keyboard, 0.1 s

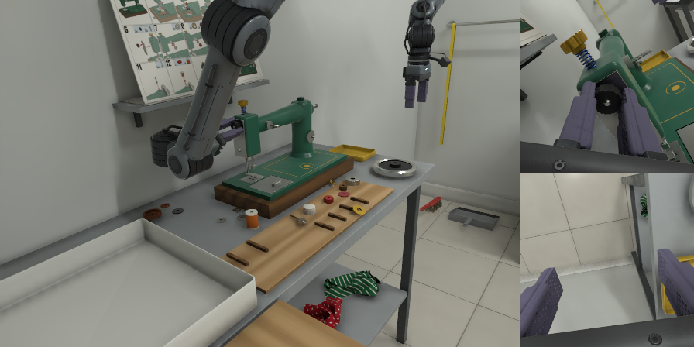R 514 267 1256, 0 100 0, -68 0 -73, 94. L -88 235 945, 67 0 74, 53 69 -48, 25. Base. Camera 449, -3 36 93, 100 7 0

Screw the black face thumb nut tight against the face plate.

L> x6
